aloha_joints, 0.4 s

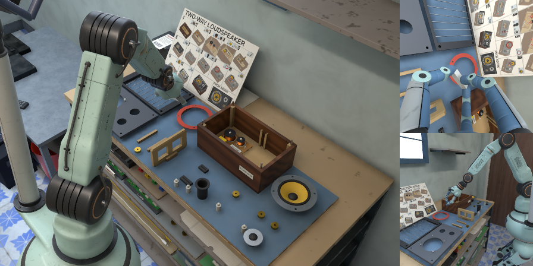R joints -27 21 117 5 -3 58, 510 271 175, 54 31 -78, 72 -65 24, 31, tips 0 -32 146, -4 -3 140, -29 16 147. Torso joints 288. Base. Camera -233 -644 1115, 49 52 -70, 73 -68 0
[-0.464, 0.368, 2.034, 0.090, -0.046, 1.010, 0.22, 0.000, -0.032, 0.146, -0.004, -0.003, 0.140, -0.029, 0.016, 0.147, 0.288, 0.000, 0.000, 0.000]

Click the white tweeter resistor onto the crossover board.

[-0.725, 0.475, 2.114, 0.058, -0.487, 0.937, 0.11, 0.000, -0.021, 0.143, -0.006, -0.002, 0.140, -0.017, 0.002, 0.142, 0.288, 0.000, 0.000, 0.000]
